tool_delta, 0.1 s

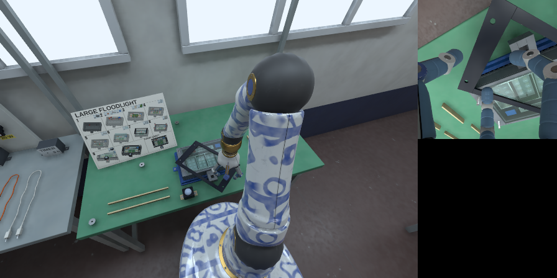R 80 697 393, 1 100 1, -76 0 64, 65, tips 0 -43 147, 34 20 146, -34 19 146. Base. Camera 1605, 0 77 64, 100 0 0

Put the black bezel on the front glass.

R495496507500500491499t500502500i499499500m500500500 B500500500
